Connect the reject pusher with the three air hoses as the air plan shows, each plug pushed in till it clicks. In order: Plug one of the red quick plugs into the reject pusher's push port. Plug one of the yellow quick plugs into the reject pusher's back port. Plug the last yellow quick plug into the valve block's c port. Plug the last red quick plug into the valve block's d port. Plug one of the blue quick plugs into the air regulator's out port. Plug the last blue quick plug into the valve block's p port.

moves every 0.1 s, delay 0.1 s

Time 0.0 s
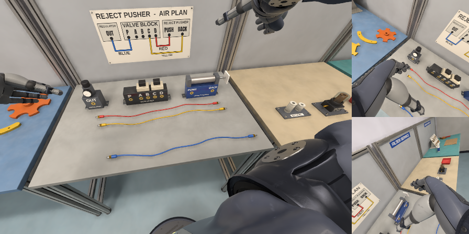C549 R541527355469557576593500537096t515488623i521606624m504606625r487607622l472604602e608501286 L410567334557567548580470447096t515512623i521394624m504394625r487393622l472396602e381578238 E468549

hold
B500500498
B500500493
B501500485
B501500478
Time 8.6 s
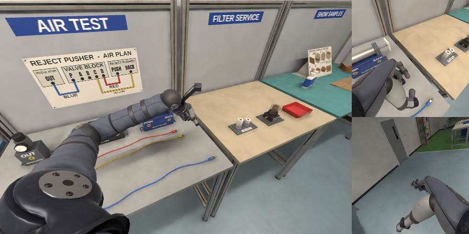C539 R632531236560557555568500426096t515488623i521606624m504606625r487607622l472604602e591505149 L524611380557581490510481402017t517476606i517432608m506456574r490460566l479461559e425589333 E537538

L462535525503493505500t500498500i500501500m499500500r500501500l500499500
L462535525504493505500i500502500m500500499r500500499
L463535525504492505500i500498501m500500501r500500501l500500501e486496492
L465535525503492505500r500499500
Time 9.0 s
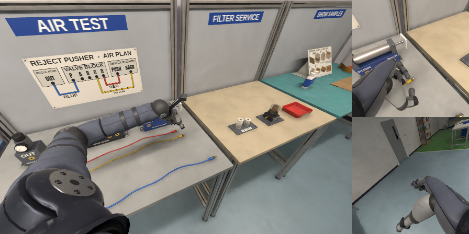C539 R632531236560557555567500426096t515488623i521606624m504606625r487607622l472604602e591505149 L507626392553585500521487403014t517474606i517434607m506457574r490460566l479461559e416588328 E537538

L469534525503493505500
L476533523503493505500
L483531522504492505500
L491528519504493504500r500501500
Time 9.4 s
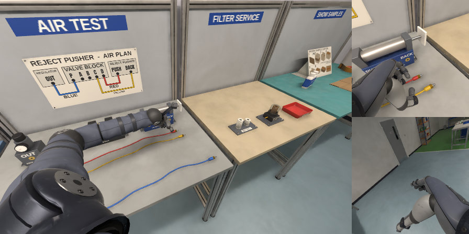C539 R632531236560557555567500426096t515488623i521606624m504606625r487607622l472604602e591505149 L493641403546589509532493406014t517474606i518433608m506456574r490459566l478461560e415590327 E537538

L498523516503494504500
L501516512502495503500
L501511508502497502500
L500506504501498501500
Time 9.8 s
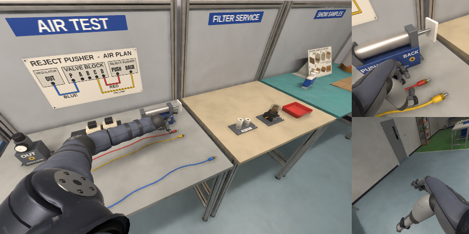C539 R632531236560557555567500426096t515488623i521606624m504606625r487607622l472604602e591505149 L491652410540590516541499409014t517474606i518432608m506456574r490460566l478461560e421597327 E537538

hold
hold
hold
hold
L501501501
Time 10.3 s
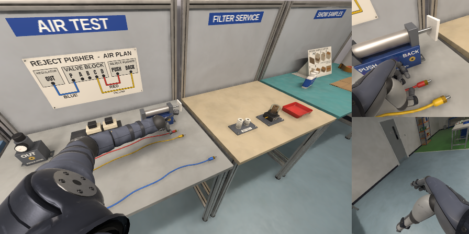C539 R632531236560557555567500426096t515488623i521606624m504606625r487607622l472604602e591505149 L491653411539591518543500409014t517474606i518432608m506456574r490460566l478461560e423598327 E537538

L503503501
L504504501
L504503502
L504503502
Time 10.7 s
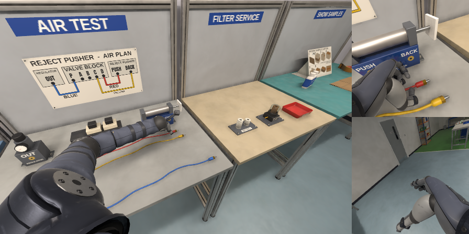C539 R632531236560557555567500426096t515488623i521606624m504606625r487607622l472604602e591505149 L492655412538591518542500409014t517474606i518432608m506456574r490460566l478461560e424599327 E537538

L504504501500499500500
L504504501
L503504502
L503504502
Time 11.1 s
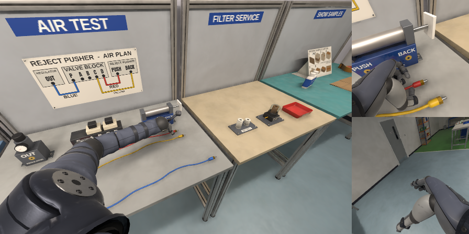C539 R632531236560557555567500426096t515488623i521606624m504606625r487607622l472604602e591505149 L494656413538591518543500410014t517474606i518432608m506456574r490460566l478461560e426600328 E537538

L504504501
L504504501
L503504502500499501500
L503504502
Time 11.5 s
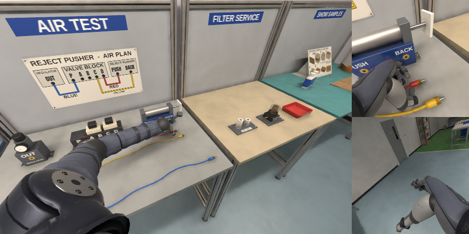C539 R632531236560557555567500426096t515488623i521606624m504606625r487607622l472604602e591505149 L495658413538591518543500410014t517474606i518432608m506456574r490460566l478461560e428602328 E537538

L503505501
L502506500
L501505500
L501505500
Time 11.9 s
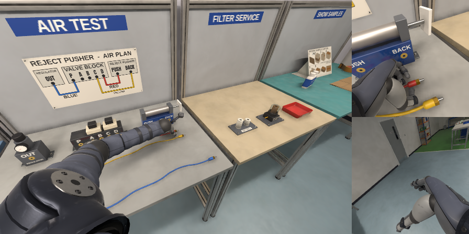C539 R632531236560557555567500426096t515488623i521606624m504606625r487607622l472604602e591505149 L496660414538591518544500410014t517474606i518432608m506456574r490460566l478461560e431603328 E537538

L501506501
L501506501
L501505500
L501505500
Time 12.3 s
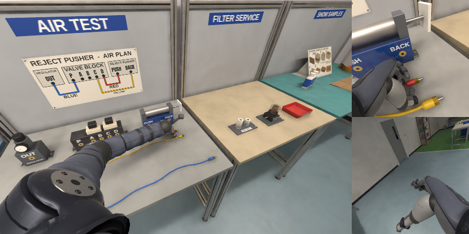C539 R632531236560557555567500426096t515488623i521606624m504606625r487607622l472604602e591505149 L497663414537591518544500410014t517474606i518432608m506456574r490460566l478461560e432604328 E537538

L500507500
L500500500
hold
hold
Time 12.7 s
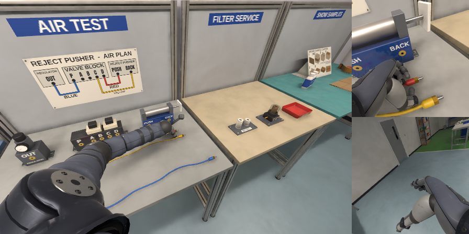C538 R632531236560557555567500426096t515488623i521606624m504606625r487607622l472604602e591505150 L497663415538591518544500410014t517473606i518432608m506456574r490460566l478461560e432604328 E537538

hold
hold
hold
Lt500495500i500505500
